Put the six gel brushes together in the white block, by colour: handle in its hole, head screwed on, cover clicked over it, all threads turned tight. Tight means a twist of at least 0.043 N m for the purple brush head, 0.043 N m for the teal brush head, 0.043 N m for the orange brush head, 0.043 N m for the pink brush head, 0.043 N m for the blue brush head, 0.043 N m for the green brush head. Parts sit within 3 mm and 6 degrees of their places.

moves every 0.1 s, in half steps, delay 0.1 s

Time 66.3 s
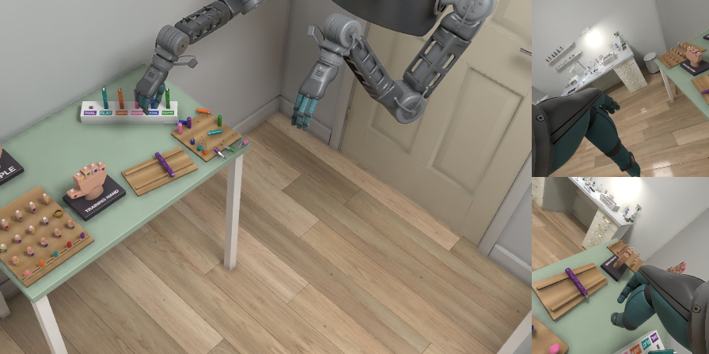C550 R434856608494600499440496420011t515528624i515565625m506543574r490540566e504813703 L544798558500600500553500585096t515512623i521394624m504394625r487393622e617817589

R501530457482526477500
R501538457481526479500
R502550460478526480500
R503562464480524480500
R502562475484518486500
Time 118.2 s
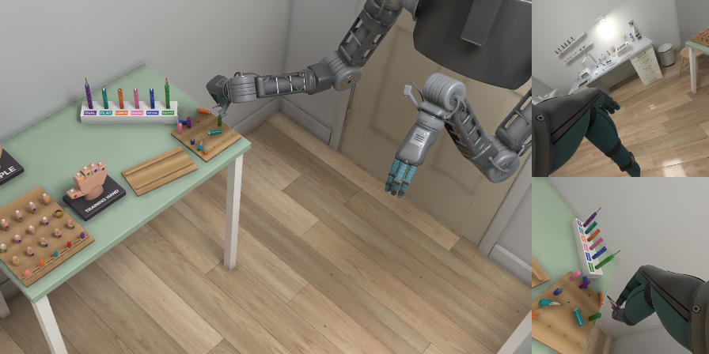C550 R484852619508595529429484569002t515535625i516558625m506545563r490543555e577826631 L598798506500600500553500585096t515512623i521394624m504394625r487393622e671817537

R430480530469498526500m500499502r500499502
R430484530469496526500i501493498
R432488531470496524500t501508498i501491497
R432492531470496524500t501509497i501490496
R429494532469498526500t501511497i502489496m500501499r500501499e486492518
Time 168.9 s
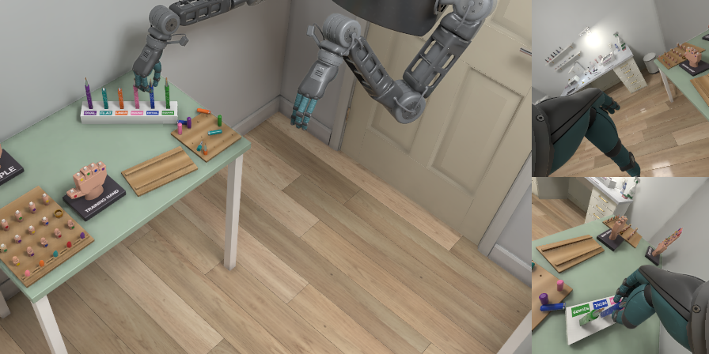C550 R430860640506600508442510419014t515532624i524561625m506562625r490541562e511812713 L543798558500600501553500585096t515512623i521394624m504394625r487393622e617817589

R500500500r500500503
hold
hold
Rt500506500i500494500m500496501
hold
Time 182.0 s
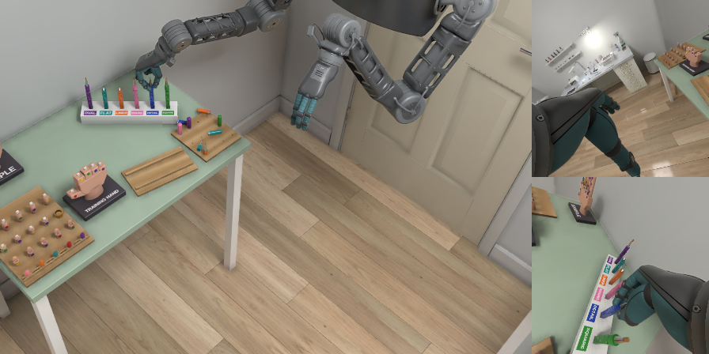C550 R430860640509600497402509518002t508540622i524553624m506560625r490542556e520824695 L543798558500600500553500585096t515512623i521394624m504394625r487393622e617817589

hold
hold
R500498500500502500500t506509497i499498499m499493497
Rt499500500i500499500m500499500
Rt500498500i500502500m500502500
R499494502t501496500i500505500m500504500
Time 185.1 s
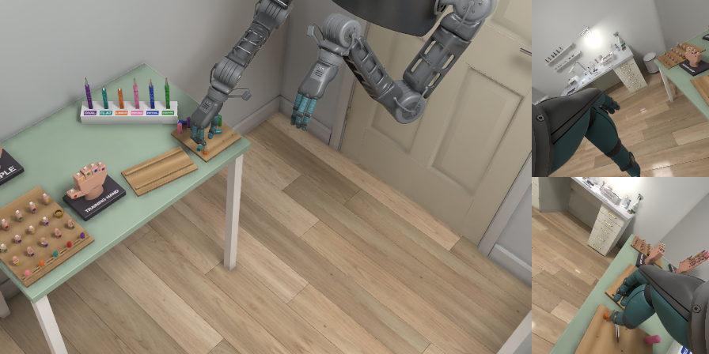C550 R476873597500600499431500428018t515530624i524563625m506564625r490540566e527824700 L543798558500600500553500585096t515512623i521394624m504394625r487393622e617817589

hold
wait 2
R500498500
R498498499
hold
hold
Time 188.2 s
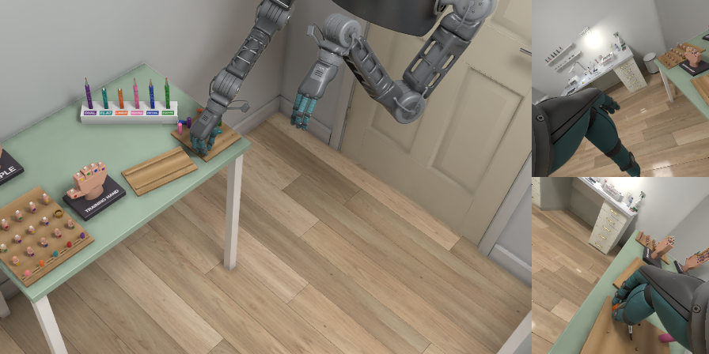C550 R475885597500600499432499427007t515534625i524555626m506557626r490540566e528825699 L543798558500600500553500585096t515512623i521394624m504394625r487393622e617817589

Rt501511497m500496498r500500497
R500492500r500500497
R500476500i499494498
R500456500m499495498r500500497
R500440500
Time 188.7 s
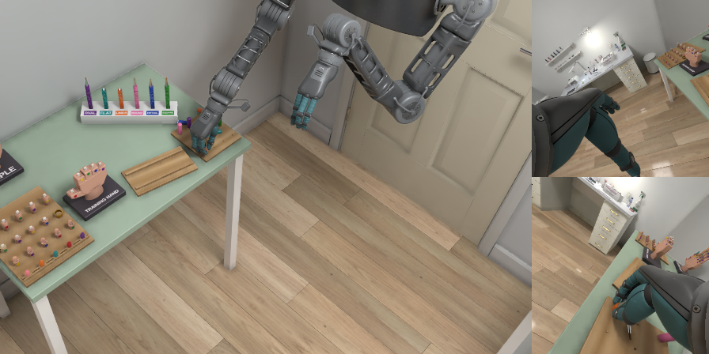C550 R476883597500600499432499427006t515536624i524557625m506557625r490540561e528825699 L544798558500600500553500585096t515512623i521394624m504394625r487393622e617817589

R500438500t501511496r500501497
R500448500r500501497
R500468500t500511496i499493498
R500486500r500501498
hold
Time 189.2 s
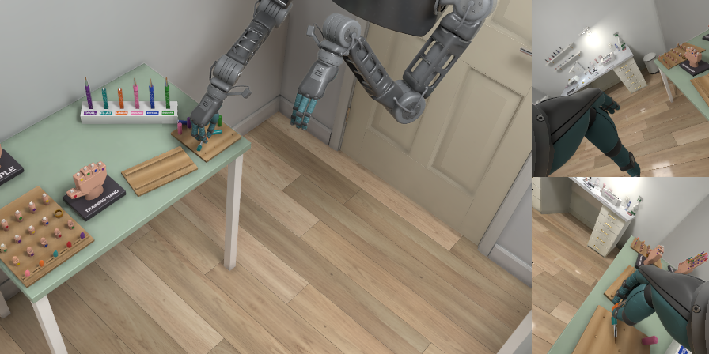C550 R476870598500600499432499427005t515537624i524557625m506557625r490541557e526824701 L543798558500600500553500585096t515512623i521394624m504394625r487393622e617817589

hold
Rt501511496m500494497r500501499
R497488501
R492468503500498500500
R481446509500496500500m500495498
R469428517500494500500
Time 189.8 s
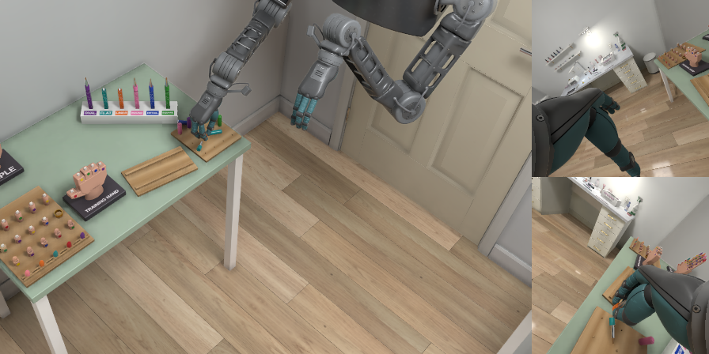C550 R475867598500600499432499427005t515537624i524556625m506557625r490543555e525824701 L544798558500600500553500585096t515512623i521394624m504394625r487393622e617817589

R456422526500492500500
R441424535500488500500
R429432543500486500500
R421442546500486500500
R415456550500484500500
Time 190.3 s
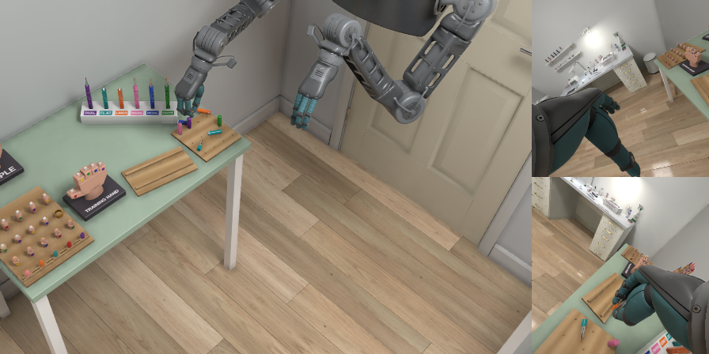C550 R463848605500600499439499421005t515537624i524556626m506557625r490543555e513817707 L543798558500600500553500585096t515512623i521394624m504394625r487393622e617817589

R411466553500484500500
R409476554500484500500
R409484554500482500500
R408494556499482502500
R407502557499482502500
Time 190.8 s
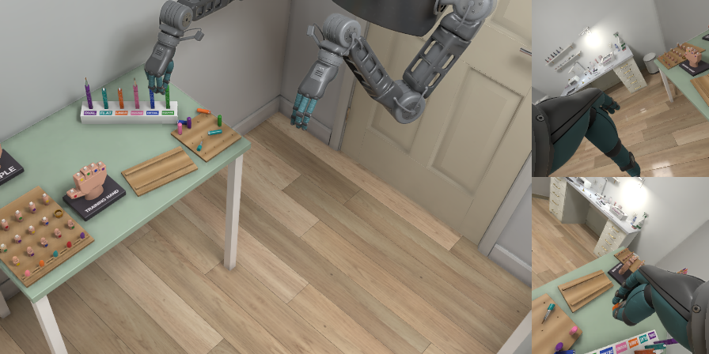C550 R440840618500600499451499413005t515537624i524556626m506557625r490543555e502807713 L543798558500600500553500585096t515512623i521394624m504394625r487393622e617817589

R410510555502484501500
R412516551502484501500
R418526547500484500500
R429532543499486502500t500510497i498493497m500494497
R444536534499488502500
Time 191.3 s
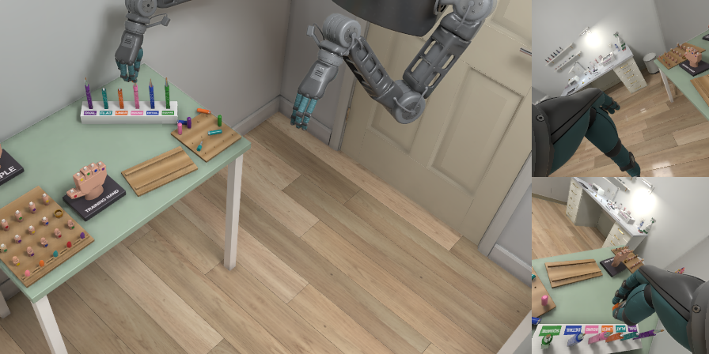C550 R417843632500600499465499406005t515537624i524556626m506557625r490543555e493800712 L543798558500600500553500585096t515512623i521394624m504394625r487393622e617817589

R457538527502490501500
R470538519502492501500
R479536513
R488530508500498500500
R494522504
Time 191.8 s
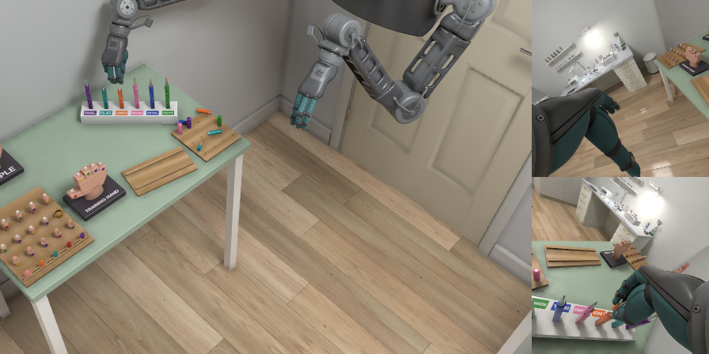C550 R406852638499600498473498404005t514536624i524556625m506556625r490543555e488799705 L543798558500600500553500585096t515512623i521394624m504394625r487393622e617817589

R499514502
hold
hold
hold
R498502499501500503500
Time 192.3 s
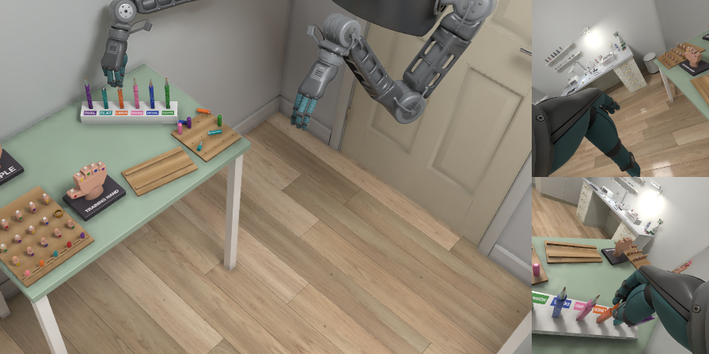C550 R405855639500600498473498404005t514536624i524556625m506556625r490543555e488799704 L544798558500600500553500585096t515512623i521394624m504394625r487393622e617817589

R498504499
R499506497
R499506497
R500508500
R502508501
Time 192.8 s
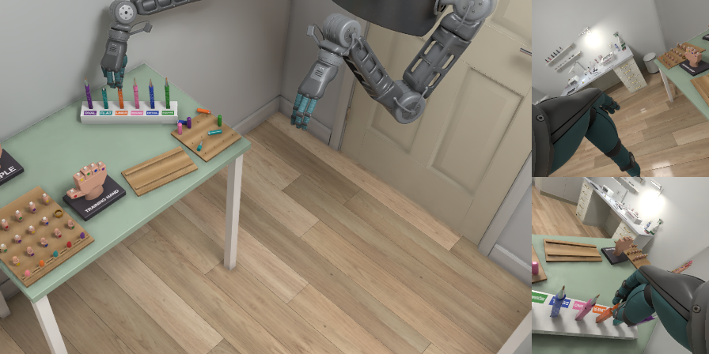C550 R405856638498600499473499404005t514536624i524556625m506556625r490543555e488800704 L543798558500600500553500585096t515512623i521394624m504394625r487393622e617817589

R500508500
R500506500
R500506500
R500506500
R500506500
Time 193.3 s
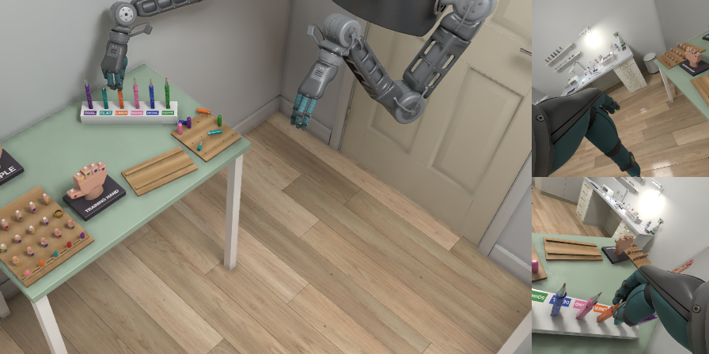C550 R405858639498600499473498404005t514536624i524556625m506556625r490543555e489800703 L543798558500600500553500585096t515512623i521394624m504394625r487393622e617817589

R500502500
hold
hold
hold
R501502498511504494500
R500504496519514491500t501511496i499495498m500496498
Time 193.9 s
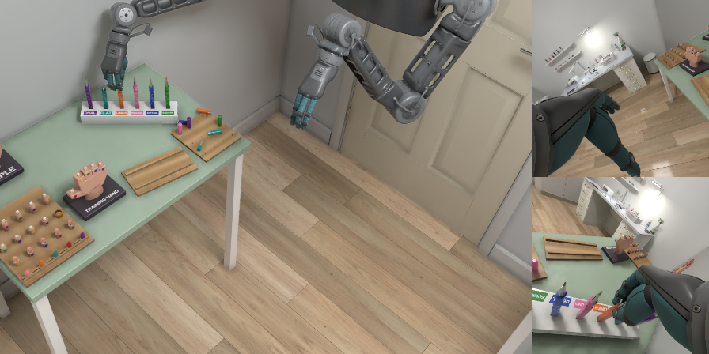C550 R405859639498600499473498404005t514536624i524555625m506556625r490543555e489800703 L543798558500600500553500585096t515512623i521394624m504394625r487393622e617817589

R498504495517546492500e516524483
R501504498507582494500e546552490
R505504502501602498500
R503502503500606500500t502511497e546544490
R499502502500608500500i499496499
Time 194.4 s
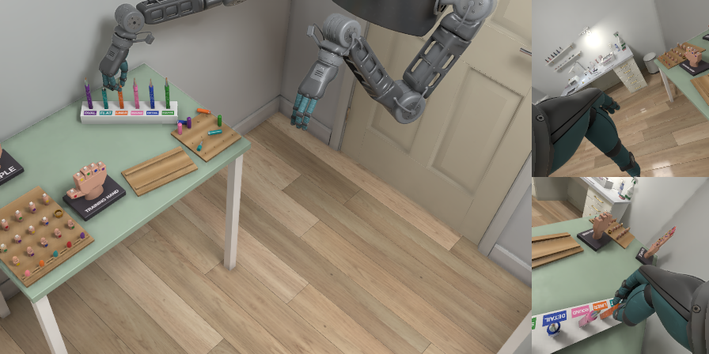C550 R405859638507600506431510429005t514536624i524555625m506557625r490543555e494806701 L544798558500600500553500585096t515512623i521394624m504394625r487393622e617817589

R500502500500612500500
R500502500500612500500
R502502501500612500500
R502502501503612499500
R502502501503612499500
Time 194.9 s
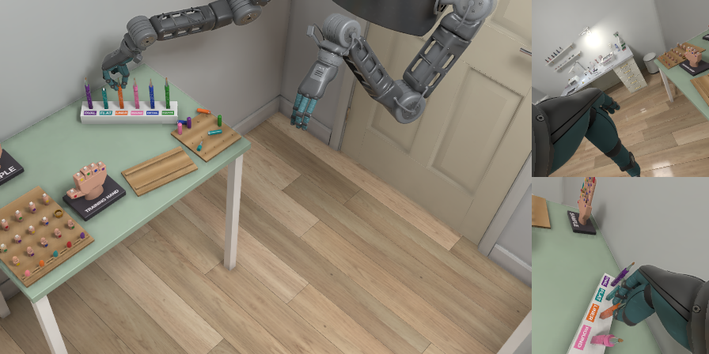C550 R405859639510599496402510517005t514536624i524555625m506557625r490543555e501815687 L543798558500600500553500585096t515512623i521394624m504394625r487393622e617817589

R500502500501612498500
R502502501500614500500
R502502501500614500500
R503502499501612498500
R503502499501600498500
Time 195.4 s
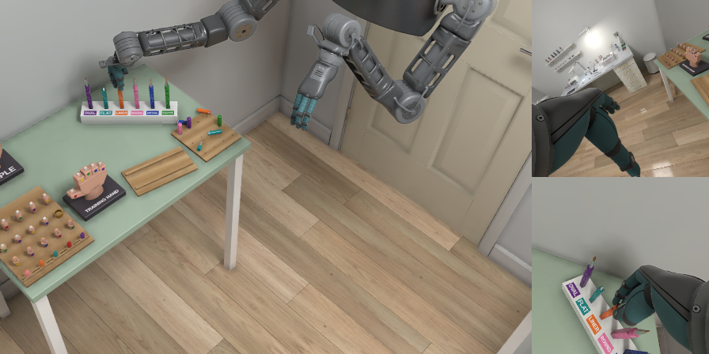C550 R405859639503599488462512592005t514536624i524555625m506557625r490543555e495810662 L543798558500600500553500585096t515512623i521394624m504394625r487393622e617817589

R503502499501588498500
R502502501500576500500
R502500501500548500500
Rt502509497i498497499m500496499
R504502502500504500500t502507498i499497499m500497499
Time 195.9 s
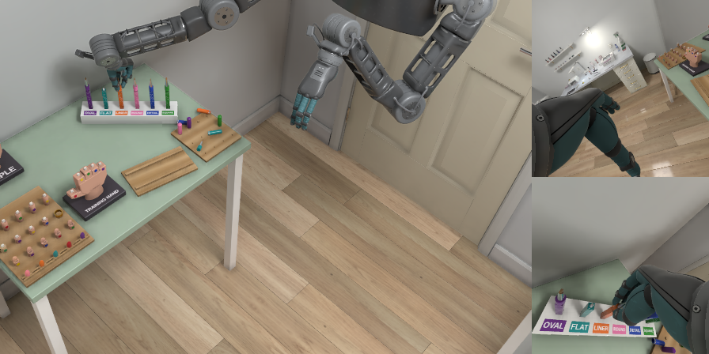C550 R404859639495599489532512594005t514536624i524555625m506557625r490543555e483790650 L543798558500600500553500585096t515512623i521394624m504394625r487393622e617817589

Rr500500501
R501502498
Rt502508498
hold
Rt501507498i499497499
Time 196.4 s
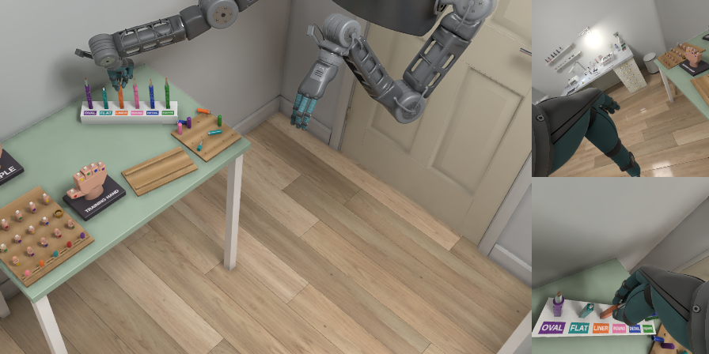C550 R405859639495599489534512593006t514536624i524555625m506557625r490543556e482789650 L543798558500600500553500585096t515512623i521394624m504394625r487393622e617817589

R500502500500496500500t500502500i500499500m500499500
R500500500500488500500t500499500i500501500m500501500
R500500500500462500500t500497500i500503500m500504500
R500502500500434500500t500496500i500504500m500505500
R500502500500412500500e554586552
R500500500500402500500t500499500i500503500m500501500r500499502
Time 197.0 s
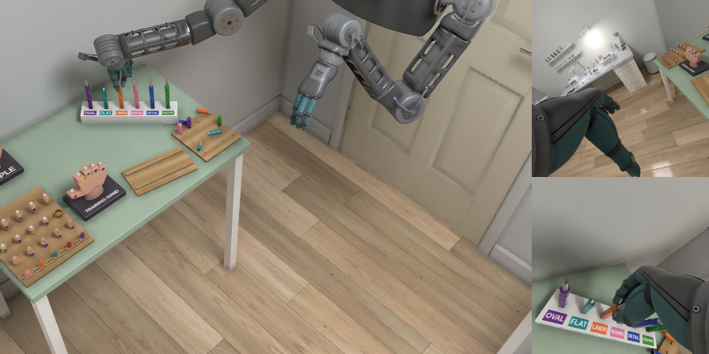C550 R405859639498599488509512599011t514533625i524558625m506560625r490543556e488799653 L543798558500600500553500585096t515512623i521394624m504394625r487393622e617817589

R500500500500398500500t501500500i500503500r500499505
R501500498500398500500r500497506
R499500497500398500500r500498506
R498498499499398502500m500501500r500499505
R497500501499398502500e515512594
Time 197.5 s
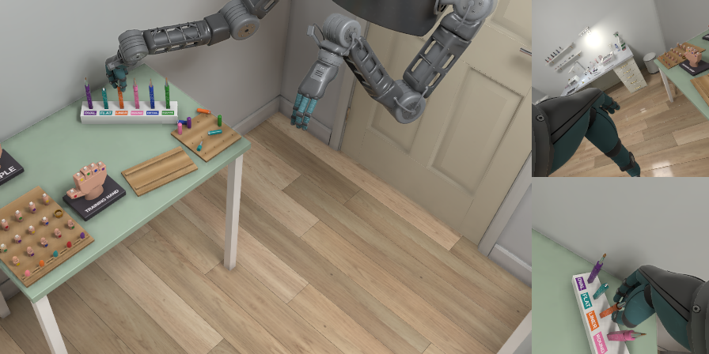C550 R405859638507599492428511569015t515531625i524562625m506561625r490540562e499814672 L544798558500600501553500585096t515512623i521394624m504394625r487393622e617817589

R499500502500398500500
R499500502500396500500r500500501
R497498501498396499500
R497498501498398499500
R497498501498398499500
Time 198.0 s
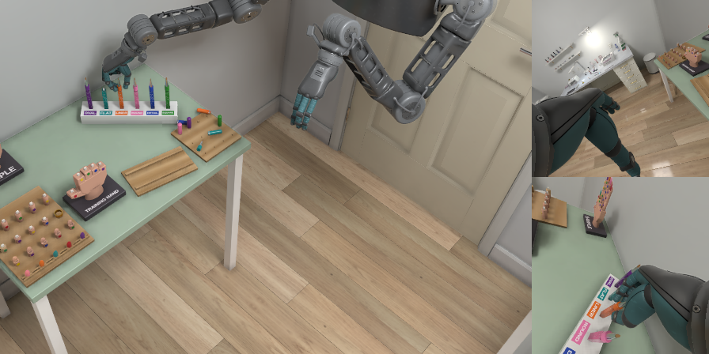C550 R406859638510599501402510483016t515531625i524562625m506562625r490540566e500813694 L544798558500600501553500585096t515512623i521394624m504394625r487393622e617817589

R497500501498398499500
R497500501498398499500
R497498501498398499500
R497498501498398499500
R497498501497424501500
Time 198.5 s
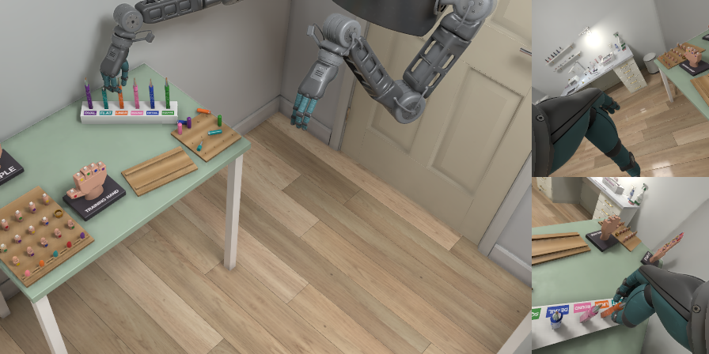C550 R406859638505599509454510412016t515531625i524562625m506562625r490540566e490803700 L543798558500600500553500585096t515512623i521394624m504394625r487393622e617817589

R497496501497462501500
R502500501500490500500
hold
hold
Re496494505
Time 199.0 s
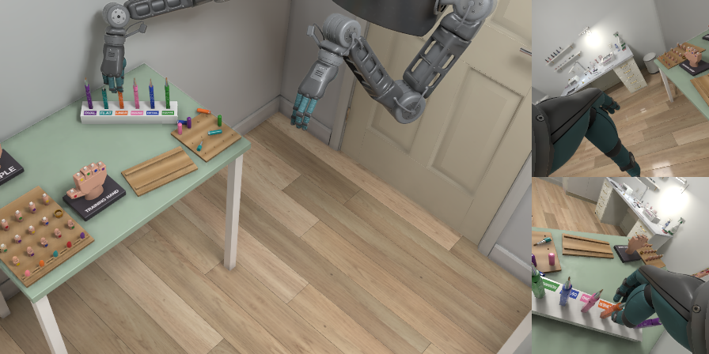C550 R405859639501600509486509401016t515531625i524562625m506562625r490540566e485799695 L544798558500600500553500585096t515512623i521394624m504394625r487393622e617817589

Re489482515
Re483470523
R497500501e482464525
Re481464522
Re482464521
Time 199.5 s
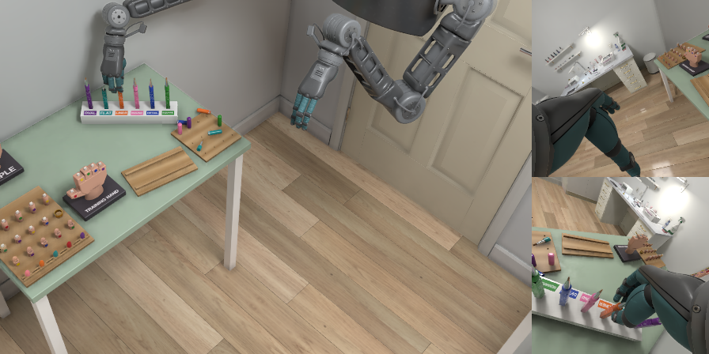C550 R405859639501600509486509401016t515531625i524562625m506562625r490540566e482794699 L543798558500600500553500585096t515512623i521394624m504394625r487393622e617817589

Re484466517
hold
R500500500
hold
hold
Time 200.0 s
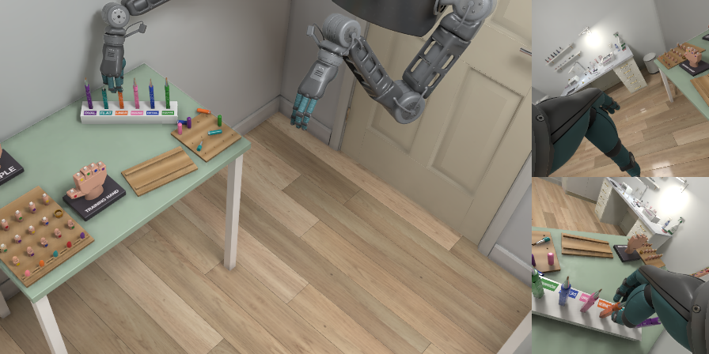C550 R405859638501600509486509401016t515531625i524562625m506562625r490540566e479788703 L543798558500600500553500585096t515512623i521394624m504394625r487393622e617817589

hold
R500500500500502500500t500506500i500495500m500496500
R501502498500504500500
R500502500500506500500i500495500
R500502500500514500500t500503499i499499500m501500500
R499500502500538500500t501507498i499498499m500498499r500500499
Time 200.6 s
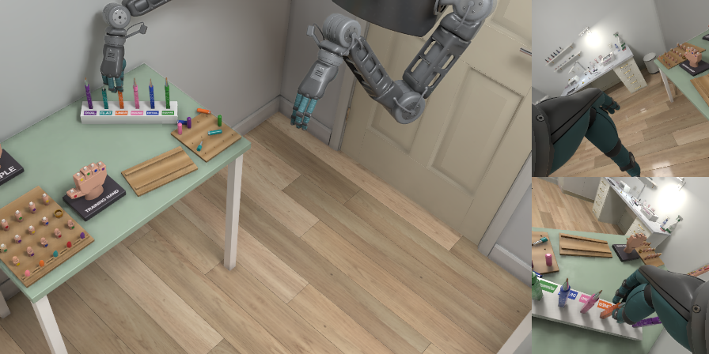C550 R405859638502600509483509402008t515535625i524558626m506559625r490540566e479788703 L543798558500600500553500585096t515512623i521394624m504394625r487393622e617817589

R500500500500564500500t501511496i499496498m500496498r500500497
R500502500500580500500t501511496i499495498m500495498e516496538
R501502498498584499500i499494498m500494497r500500497e530530522
R502502496498586499500m500494498r500500497e544566500
R500500500500592500500e544570484
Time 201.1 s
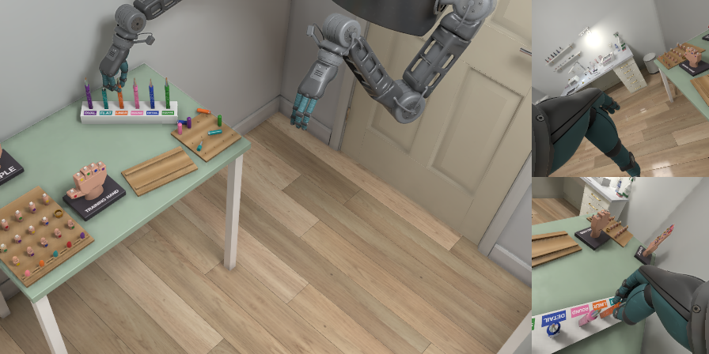C550 R405860638507600506430509429006t515537624i524557625m506559625r490540562e483788711 L543798558500600500553500585096t515512623i521394624m504394625r487393622e617817589

R498500504501598498500t502510497i499496499r500500497
R498500504500600500500
R499500502500602500500r500501497
R500500500502602501500
R500500500503604499500
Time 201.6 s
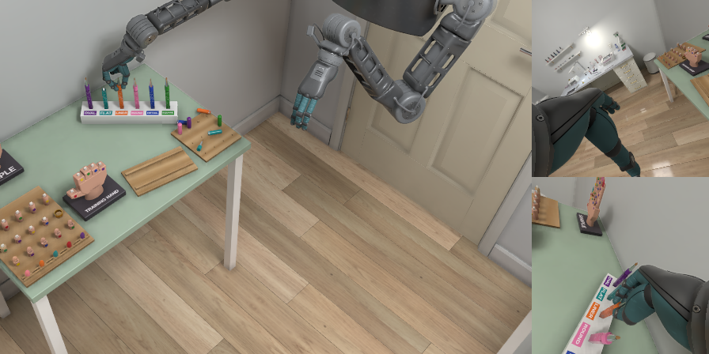C550 R405860639510599497401510508006t515537624i524557625m506559625r490541558e491803703 L543798558500600500553500585096t515512623i521394624m504394625r487393622e617817589

R501500498501604498500i499495498r500501498
R501500498501604498500
R500500500501602498500
R500500500501602498500r500501499
R501500498501602498500
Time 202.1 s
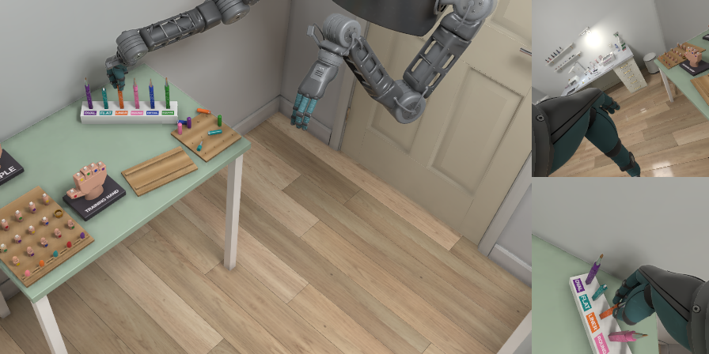C550 R405860639505599489446512583006t515537624i524557625m506559625r490542556e491807680 L543798558500600500553500585096t515512623i521394624m504394625r487393622e617817589

R503500499503600499500
R503498499503590499500
R502498501500580500500
R500500500500566500500
R500500500500538500500
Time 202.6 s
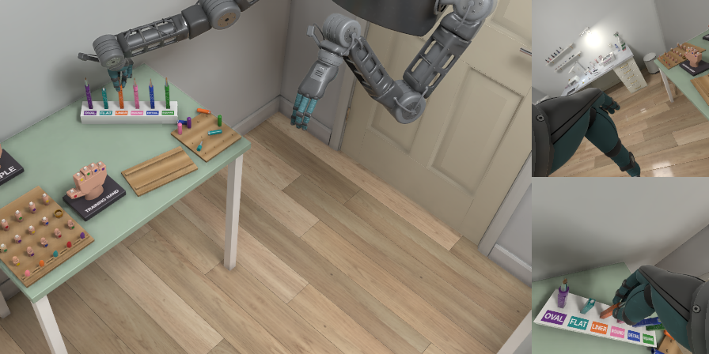C550 R405860639497599488524512596006t515537624i524557625m506559625r490543555e483795657 L543798558500600500553500585096t515512623i521394624m504394625r487393622e617817589

hold
hold
R502500501500500500500
hold
R500500500
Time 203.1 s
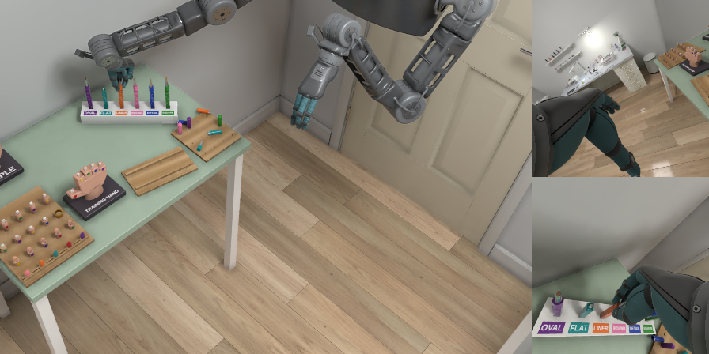C550 R405860639496599489534512593006t515537624i524557625m506559625r490543555e480789654 L543798558500600500553500585096t515512623i521394624m504394625r487393622e617817589

Rt501508498i499497499
R498500499500498500500t500503499i500499500m500498499
R498500499500492500500t500499500i500501500m500501500
R498498499500466500500t500497500i500503500m500503500
R500500500500436500500t500497500i500503500m500503500e532572556
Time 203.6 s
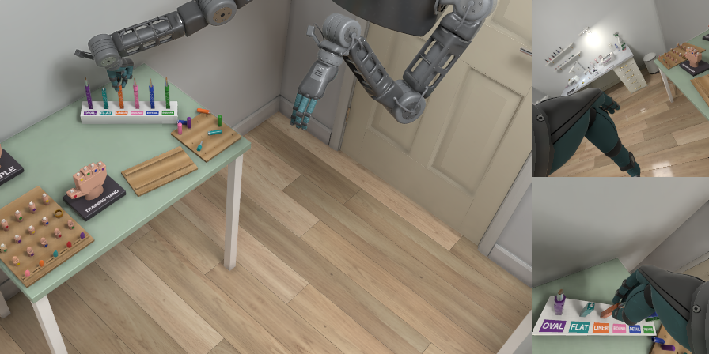C550 R405859638496599489530512595008t515536624i524558625m506560625r490543555e480789654 L543798558500600500553500585096t515512623i521394624m504394625r487393622e617817589

R502502501502416501500
R502502501502404501500t500498500r500499502
R500500500500398500500i500501500r500499505
R500500500500394500500i500501500r500497506
R498500499500394500500t500499500r500498506e516514608
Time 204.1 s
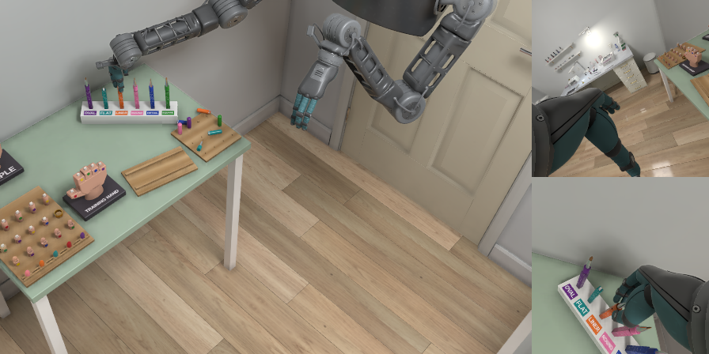C550 R405860639504599490452511587014t515533624i524561625m507562625r490542559e489806673 L543798558500600501553500585096t515512623i521394624m504394625r487393622e617817589

R498500499500392500500r500499505
R498498499498392499500i500501500r500500504
R500498500498394499500
R500498500498394499500r500500502
R498498499497394501500
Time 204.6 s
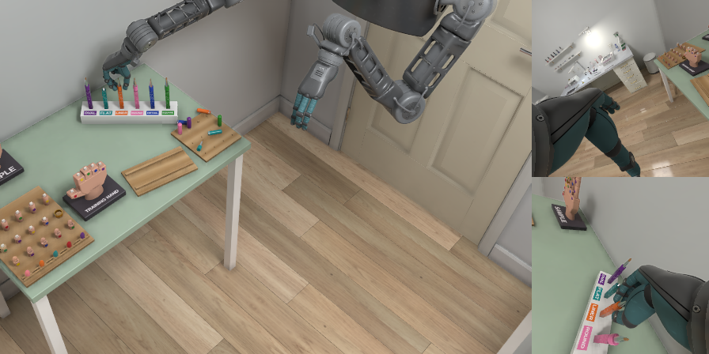C550 R406860638510599499401510510015t515532624i524562625m507562625r490540565e492805698 L543798558500600501553500585096t515512623i521394624m504394625r487393622e617817589

R496498500497396501500
R496498500497404501500
R496498500498410499500
R497498501498412499500e470462500
R496498500500414500500
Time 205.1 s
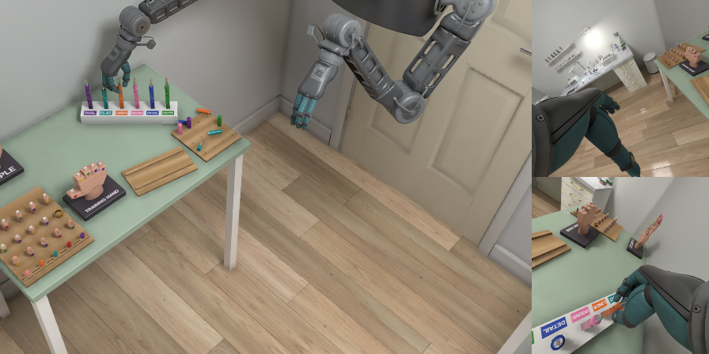C550 R406860638508599507429510430015t515532624i524562625m507562625r490540566e488795709 L544798558500600500553500585096t515512623i521394624m504394625r487393622e617817589

R497498503499414502500
R498498499500410500500
R501500498500414500500
R499498497498446499500
hold
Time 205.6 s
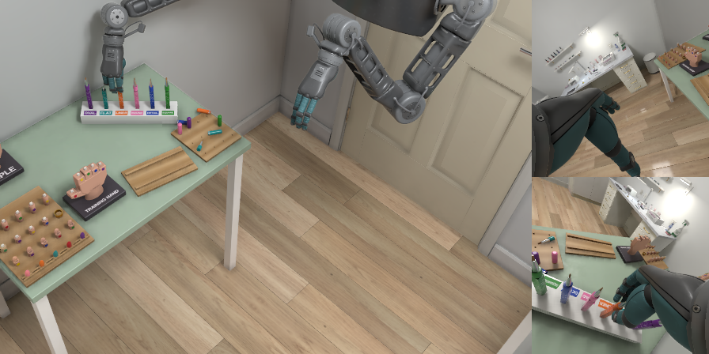C550 R405859639501600510490510401015t515532624i524562625m507562625r490540566e481792699 L544798558500600500553500585096t515512623i521394624m504394625r487393622e617817589

hold
hold
hold
Rt500501500i500499500m500499500
R500500500t500505500i500495500m500495500
R500500500502502501500
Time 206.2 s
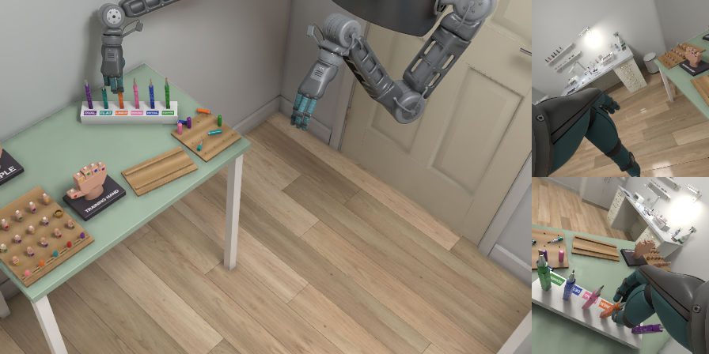C550 R405859639500600509499509400015t515532624i524562625m507562625r490540566e480791697 L543798558500600500553500585096t515512623i521394624m504394625r487393622e617817589

R501500498500506500500i500495500m500496500
R500502500500516500500t501503499i499499499m500499499r500500499
R500502500500546500500t501508497i499498499m499497498r500500497
R500502500500576500500e532518551
R503502499500594500500r500500497e549546537
